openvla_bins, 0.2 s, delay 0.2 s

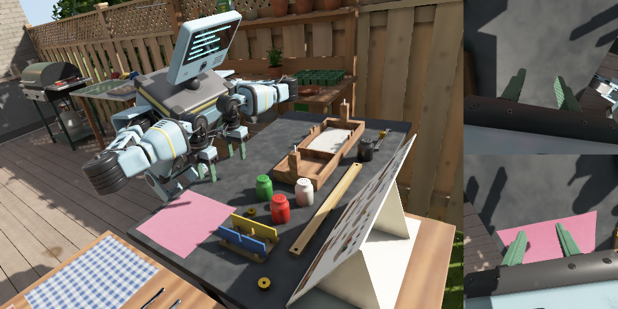R -89 81 1039, 17 87 45, 77 17 -61, 50. L 20 1 1148, 16 87 48, -78 -19 60, 50. Base. Camera 1425, -17 -87 -47

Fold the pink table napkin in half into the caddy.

128 128 128 128 128 128 117 128 128 128 128 128 128 117 128 101 128
